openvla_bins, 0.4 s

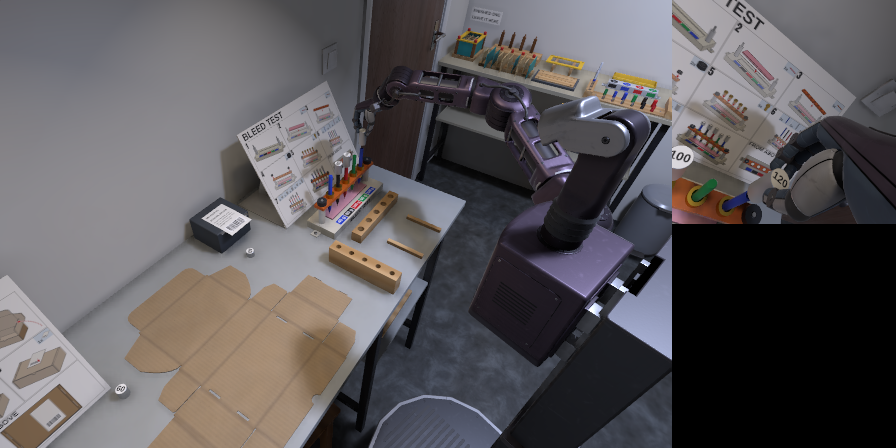R 79 -271 1187, -4 73 68, -67 -53 52, 15, tips 13 25 104, 20 53 105, 5 53 105, -9 35 47, -18 35 43. Base. Camera 843, 3 -73 -69

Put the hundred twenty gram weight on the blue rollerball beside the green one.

128 137 136 129 128 128 3 128 128 128 128 128 128 128 128 128 128 128 128 128 128 128 128 128 128
